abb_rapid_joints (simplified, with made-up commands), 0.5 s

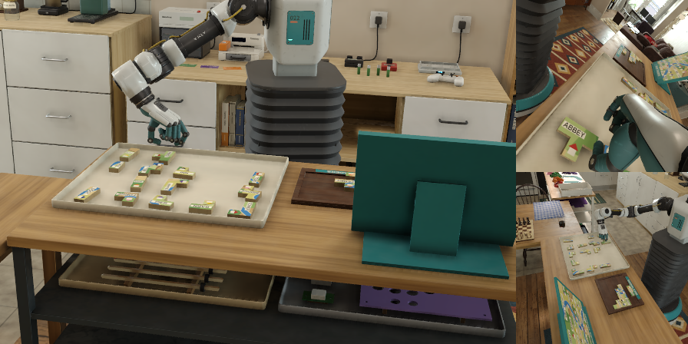R joints 18 57 95 93 -92 -67, 429 -417 54, 0 0 -100, 23 97 0, 23, tips 16 21 107, 17 73 108, 6 43 74, -10 40 66, -21 39 59. Torso joints 282. Base. Camera 2372 -314 708, -93 8 -35, 7 100 3
MoveAbsJ [18.1,57.1,95.2,92.7,-92.1,-66.8], v10, fine, tool0;
g_MoveTo 22.9;
Set_thumb [16.3,20.5,106.9];
Set_index [16.8,73.4,108.0];
Set_middle [6.3,43.4,74.1];
Set_ring [-10.0,40.2,66.3];
Set_little [-21.1,39.1,59.5];
Set_torso [281.9];
Set_base [0.0,0.0,0.0];

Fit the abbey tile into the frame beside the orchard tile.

MoveAbsJ [18.1,57.1,94.8,92.7,-92.1,-67.1], v10, fine, tool0;
Set_thumb [16.3,20.4,106.9];
Set_middle [6.3,43.5,73.7];
Set_ring [-10.0,40.3,66.3];
Set_little [-20.8,39.0,59.5];
